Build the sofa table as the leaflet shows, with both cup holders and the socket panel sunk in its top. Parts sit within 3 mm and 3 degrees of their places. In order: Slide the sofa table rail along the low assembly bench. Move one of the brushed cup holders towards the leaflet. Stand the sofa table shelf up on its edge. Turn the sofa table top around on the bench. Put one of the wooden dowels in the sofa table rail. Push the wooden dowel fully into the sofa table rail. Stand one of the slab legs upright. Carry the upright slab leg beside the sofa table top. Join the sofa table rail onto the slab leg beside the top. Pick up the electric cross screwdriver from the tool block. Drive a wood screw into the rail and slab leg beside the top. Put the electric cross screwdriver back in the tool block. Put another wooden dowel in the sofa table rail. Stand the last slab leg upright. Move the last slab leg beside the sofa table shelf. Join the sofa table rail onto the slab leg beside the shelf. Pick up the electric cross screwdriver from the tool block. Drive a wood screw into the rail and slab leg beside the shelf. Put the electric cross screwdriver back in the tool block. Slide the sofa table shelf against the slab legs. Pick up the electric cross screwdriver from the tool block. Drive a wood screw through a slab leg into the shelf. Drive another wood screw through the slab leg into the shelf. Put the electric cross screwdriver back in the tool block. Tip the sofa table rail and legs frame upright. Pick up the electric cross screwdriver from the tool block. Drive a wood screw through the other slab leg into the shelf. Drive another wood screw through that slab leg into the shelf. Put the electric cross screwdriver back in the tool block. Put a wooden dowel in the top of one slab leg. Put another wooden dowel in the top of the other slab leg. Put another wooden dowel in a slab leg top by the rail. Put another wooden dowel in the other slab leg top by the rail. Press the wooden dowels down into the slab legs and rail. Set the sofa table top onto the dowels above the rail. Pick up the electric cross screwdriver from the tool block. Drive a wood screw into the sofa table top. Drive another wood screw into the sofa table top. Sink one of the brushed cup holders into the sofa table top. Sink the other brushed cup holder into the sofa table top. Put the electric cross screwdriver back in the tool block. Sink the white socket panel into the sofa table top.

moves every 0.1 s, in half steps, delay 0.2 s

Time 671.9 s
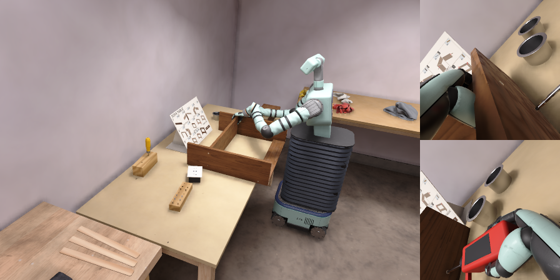C528 R577749819453502412418536545032t492517601i518559604m506566606e689736832 L558736772481598509590521462012t511475604i518450606m507450606e602711687

R504494501 L503496499t501501500i500499500m499498500
R508492513 Lt501501500i500499500m499498500
R513490525 L501498496t500503500i500497500m499496500
R515490530t508526493i499488497 Lt501507500i500490499m500492499
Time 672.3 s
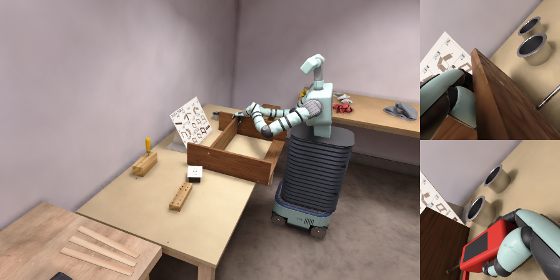C528 R578749820453502412418537544035t499516603i518561605m504566606e690736832 L558736772481598509590521462018t511478604i518448606m504447606e602711687

R515490526t504526492m500487496 L501496496t501513500i500483499m500488500
R511492518t502526492 Lt502512500i500487499m500489500
R506494508 Li500494500
Rt504524494 Lt501500500i500500501
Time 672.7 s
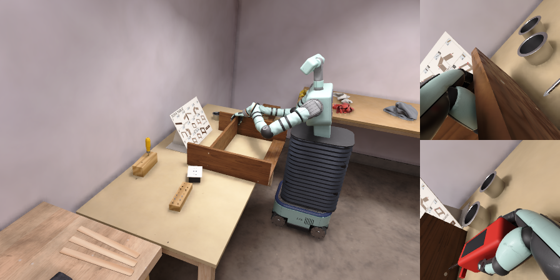C528 R580748826453501412418537544036t502516603i518563605m504566606e692736835 L557736772480598509590522462038t512487604i518435605m504438606e602711686

Lt500497500i500501500
hold
R503494499t506523495m501485497
R503488499 L501492496
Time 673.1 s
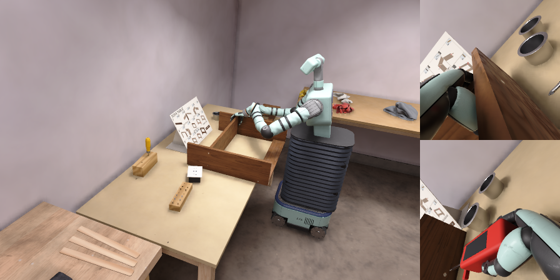C528 R580748827453501412418537544034t497517602i518562605m504567606e692735836 L557736772480598509590522462044t513489604i518433605m504433606e602711686

R503482499 L501486496
R503470497t507523495i500490498m499486497 L500476494
R505456497 L499466489
R513438494 L497452484
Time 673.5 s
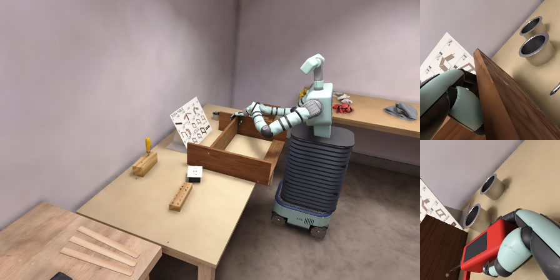C528 R581746827453501412418537544034t496517602i518561605m505566606e692735836 L557735772480598509590522462043t513488604i518433605m504433606e602711686

R521426492t506523495 L494442481e484470491
R526418490 L494436479
R527416488e516484528 L495436477
R520434490 L495450482
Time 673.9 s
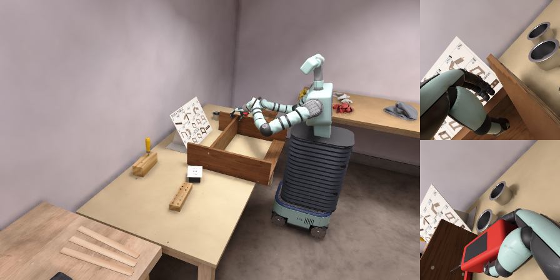C528 R583735826452501412419537545034t495517601i519560605m505566606e696733842 L556726769480598509590522462043t513488604i518433605m504433606e600707684

R513458494 L495468488
R508478496 L499484496
hold
L503496499
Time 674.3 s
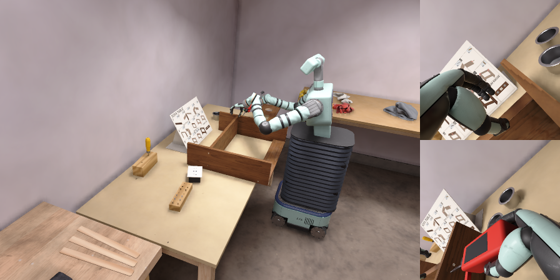C528 R587721824452501412419537544033t494517601i519560605m505566606e700729847 L555715765480598509590522462043t513488604i518433605m504433606e597702682

hold
R503494497
R503490499504500501500 L504494495
R506486500509498499500 L504492493
R511478499515498499500 L505490491
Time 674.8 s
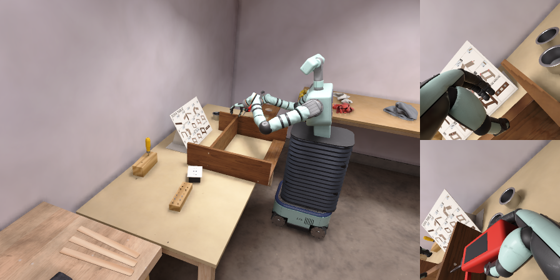C528 R588720824453501412418537544033t494517601i519560605m505566606e700729848 L555715765480598509590522462043t513488604i518433605m504433606e597702682

R514470502520498498500 L507486485
R518464502527496496500 L508480482
R520458502533496496500 L509478480
R520454502535494495500 L509478478
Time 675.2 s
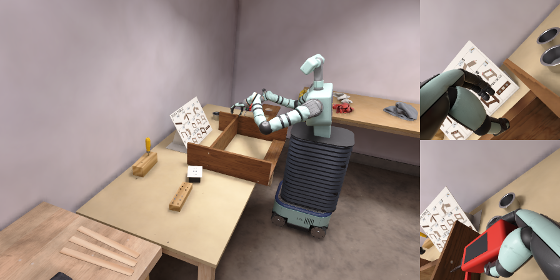C528 R590716825454514412418533548033t494517601i519560605m505566606e700726852 L555713763480598509590522462043t513488604i518433605m504433606e597701681

R520454502535494495500 L509478478499500502500
R520456502533496494500 L509478478
R522454503535496495500 L509478478
R523452501535494495500 L509476478502500501500
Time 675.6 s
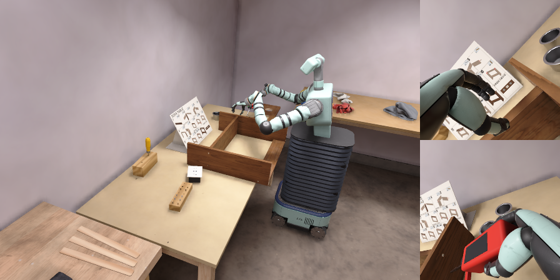C528 R594708826458539418418522552033t494517601i519560605m505566606e700715861 L557709758479597509590523462043t513488604i518433605m504433606e597700677

R521454500535494495500 L511476478
R521456500535494495500 L509478478
R523454501535494495500e484448518 L509478478
R523454501535494495500 L509478478499500502500
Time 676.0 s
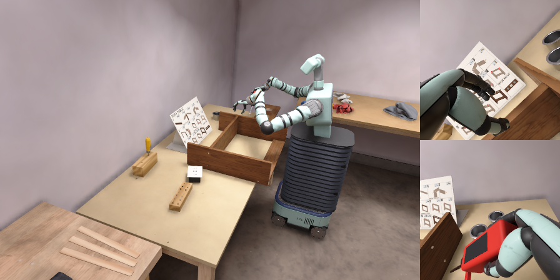C528 R599700827463562431417511554033t494517601i519560605m505566606e699702868 L559704754479597510589523462043t513488604i518433605m504433606e597698673

R521456500535496495500 L510478476
R521456500535496495500t507523495m501486496 L510478476
R521456500536494493500 L509478478
R521456499536494493500 L509476478
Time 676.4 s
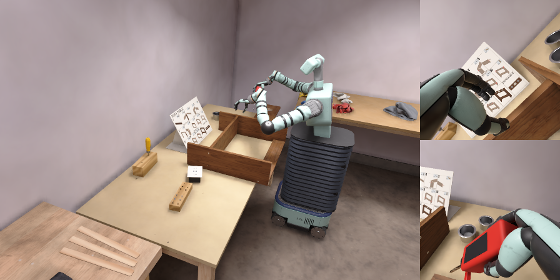C528 R603692828468580449415500553033t494517601i519560605m505566606e696690872 L561700749478597509589524462043t513488604i518433605m504433606e598695669

R521456500535496495500m499487497 L509476478501498503500
R523456501535496495500 L511478478
R523456499535496495500 L511478478
R521456499535494495500 L509478478
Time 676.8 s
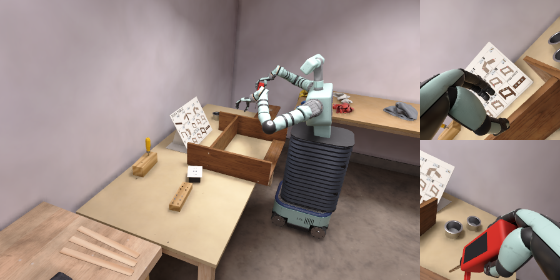C528 R608683829474593473413490548033t494517601i519560605m507566606e693677873 L562696744476597510589525463043t513488604i518433605m504433606e598692664

R519460500533494494500 L509478480
R517466499529496495500 L508480482
R515470499522498497500 L507484485
R513478498516498497500 L506488489
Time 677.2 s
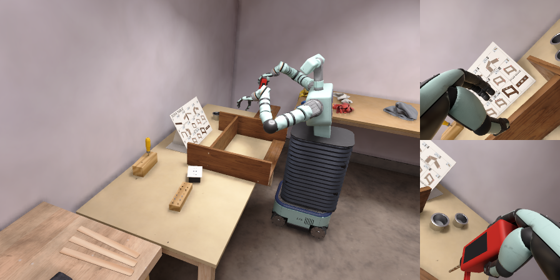C528 R612676830479598497411482541033t494517601i519560605m506566606e691666873 L564691740476597510589526463043t513488604i518433605m504433606e599689660

R509484499511498497500 L504490493499500502500
R504490499
R503494499502500501500 L503496499
hold
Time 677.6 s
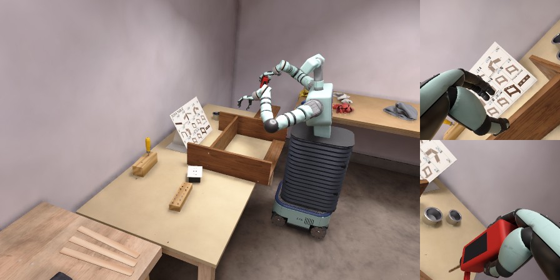C528 R614672830481598507410479538033t494517601i519560605m506566606e689660872 L565690738476597510589526463043t513488604i518433605m504433606e599687658

R503494499
hold
B497508503
B491521509
B486533515
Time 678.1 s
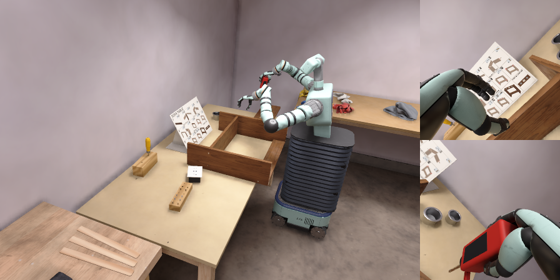C528 R614672830481598508410479537033t494517601i519560605m506566606e689660872 L564690738476597509589526463043t513488604i518433605m504433606e599687658

B482543519
B479550522
B479551522
B480547521
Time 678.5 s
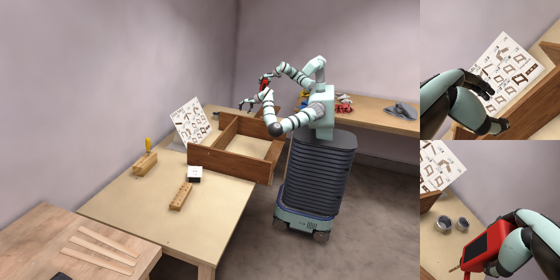C528 R610672812480598507408479534033t494517601i519560605m506566606e683660856 L565689717475597508591526466043t513488604i518433605m504433606e603687638

B483539518
L503496509500500500500 B488529513
B494516507
B499506503
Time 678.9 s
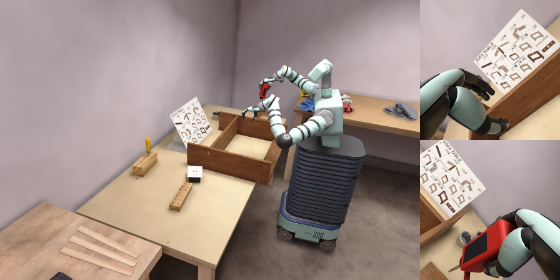C528 R606672781480598506406479528033t494517601i519560605m506566606e676660832 L566690684475597507593526472043t513488604i518433605m504433606e610687610

B503505503
B505511505
B507517508
L501498484 B510523511
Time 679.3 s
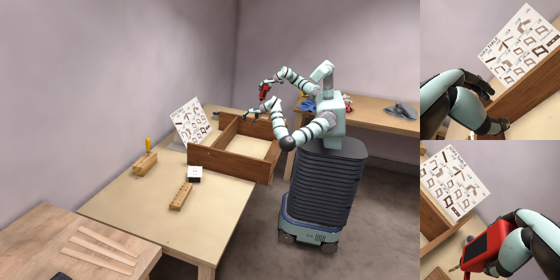C528 R605672777480598505406479526033t494517601i519560605m506566606e674661826 L567689679475597507593526474043t513488604i518433605m504433606e611687603

B512529514
B514534517
B516539519
B517544521
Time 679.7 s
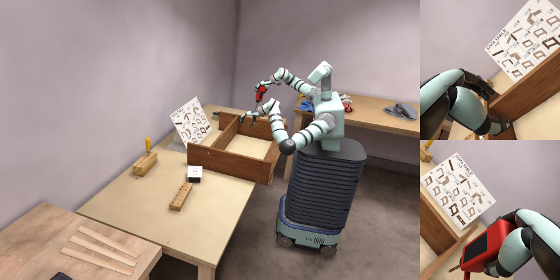C528 R595672763479598505405479523033t494517601i519560605m506566606e662660816 L561689664475597506594526477043t513488604i518433605m504433606e608687591

B519548524
B520552526
B521555527
B523558528
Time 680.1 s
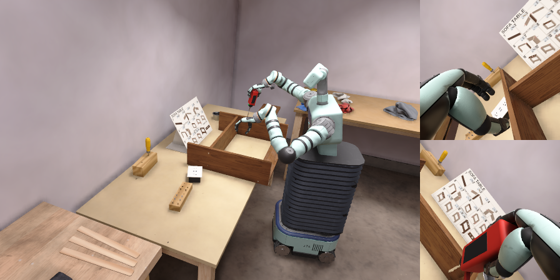C528 R578672739479598503404479517033t494517601i519560605m506566606e642660796 L550689638474597504595526483043t513488604i518433605m504433606e602687567

B524561530
B525564531
B525565531
B525566532
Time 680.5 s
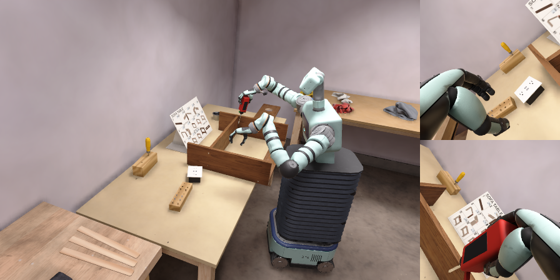C528 R558672705479598501403479508033t494517601i519560605m506566606e617660767 L539689601474597502596526492043t513488604i518433605m504433606e597687536

B525566533
B526566532
B525565532
B525564532
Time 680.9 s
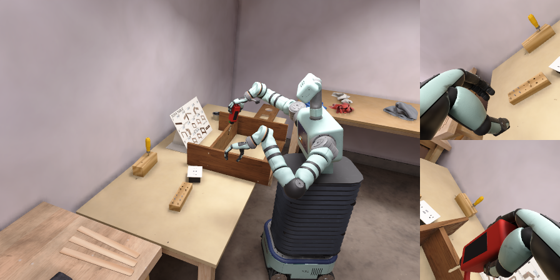C528 R540672663479598500402479498033t494517601i519560605m506566606e592660731 L531690558474597499597526501043t513488604i518433605m504433606e595687499

B524562530
B523560529
B522558528
B521555527
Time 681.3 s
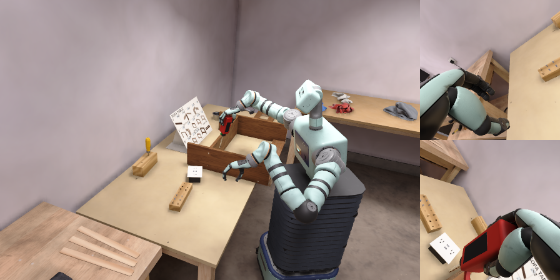C528 R525672621479598498403479489033t494517601i519560605m506566606e571660694 L527690516474597497596526511043t513488604i518433605m504433606e597687464

B520550525
B519546523
B517542520
B515538518
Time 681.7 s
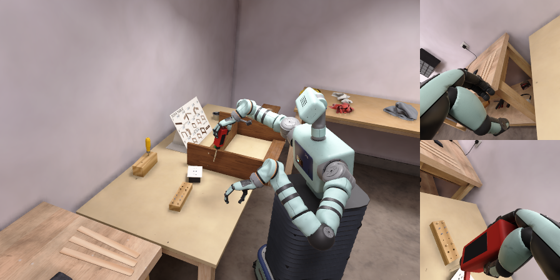C528 R517672584479598496404479480033t494517601i519560605m506566606e556660661 L527690480475597495595526519043t513488604i518433605m504433606e601687434

B513533516
B511527513
B508521511
B506516508
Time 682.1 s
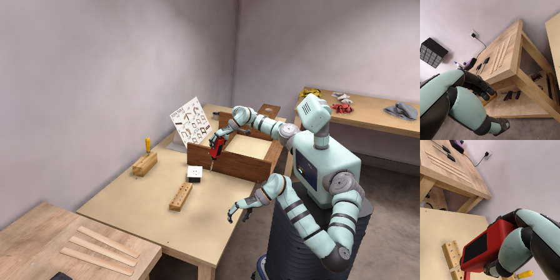C528 R512672558480598495405479475033t494517601i519560605m506566606e547660637 L529690455475597494593526524043t513488604i518433605m504433606e605687413

B504510505
B502504502
B507502502
B518503506
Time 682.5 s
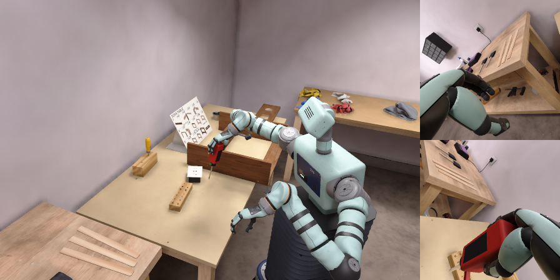C528 R511672547480598494406479473033t494517601i519560605m506566606e544660627 L531690444475597493593526527043t513488604i518433605m504433606e608687404

B530506511
B540509514
B548511517
B552512519
